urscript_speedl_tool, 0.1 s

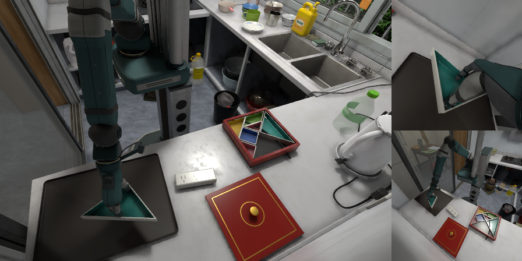R -194 628 240, 4 100 7, -1 7 -100, 45, tips 17 4 127, 16 85 126, 6 44 75. Base. Camera 1494, 4 76 65, 100 -5 0

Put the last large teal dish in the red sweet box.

speedl(in_tool([0.000, 0.000, 0.000, 0.00, 0.00, 0.00]), a=5)
rq_move(0)
set_thumb([0.000, 0.000, 0.000])
set_index([0.000, 0.000, 0.000])
set_middle([0.000, 0.000, 0.000])
set_base([-0.027, 0.000, 0.00])
